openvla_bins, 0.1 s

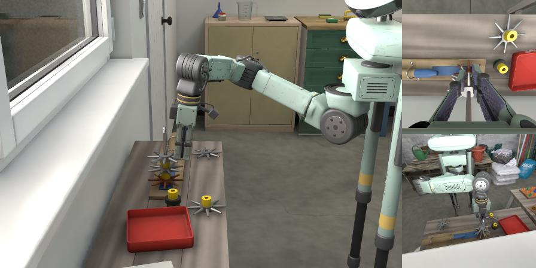R -52 52 1373, -12 93 35, -2 35 -94, 13. Base. Camera 644, 0 -94 -35

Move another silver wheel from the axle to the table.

128 128 128 128 128 128 0 128 128 128
